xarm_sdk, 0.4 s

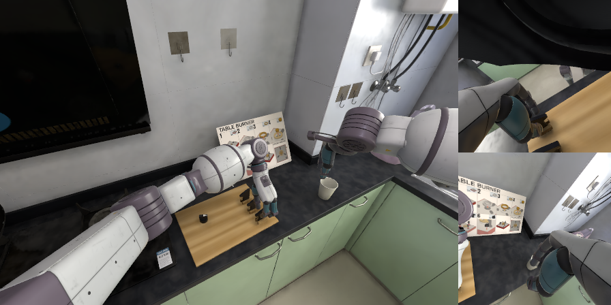R 678 -282 1096, 0 0 -100, 95 -30 0, 25, tips 21 35 153, 30 80 154, 6 80 155. L 660 -88 885, 0 0 -100, 84 54 0, 21, tips 22 -37 153, 30 -78 155, 6 -79 154. Base. Head 4 36. Camera 138 7 1547, 81 6 -59, 7 -100 0
right.set_servo_cartesian([678.2, -282.1, 1095.8, -179.8, 0.0, 72.3])
right.set_gripper_position(175)
right.move_thumb(21.2, 35.2, 153.1)
right.move_index(30.0, 80.2, 154.3)
right.move_middle(5.8, 80.1, 154.6)
left.set_servo_cartesian([659.9, -88.1, 885.2, 179.9, 0.0, 122.8])
left.set_gripper_position(154)
left.move_thumb(21.6, -37.0, 153.0)
left.move_index(29.6, -78.3, 154.6)
left.move_middle(5.9, -79.5, 154.1)
base.move(0.0, 0.0, 0.0)
head.move(4.1, 36.1)

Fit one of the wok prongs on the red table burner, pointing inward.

right.set_servo_cartesian([678.3, -282.8, 1095.4, -179.8, -0.1, 72.3])
right.set_gripper_position(176)
right.move_thumb(21.0, 35.3, 153.1)
right.move_index(30.1, 79.7, 154.4)
right.move_middle(5.8, 79.5, 154.7)
left.set_servo_cartesian([659.9, -88.5, 874.1, 179.9, -0.1, 122.8])
left.set_gripper_position(54)
left.move_thumb(21.8, -44.2, 153.1)
left.move_index(29.6, -69.4, 154.7)
left.move_middle(5.9, -72.5, 154.1)
base.move(0.0, 0.1, 0.0)
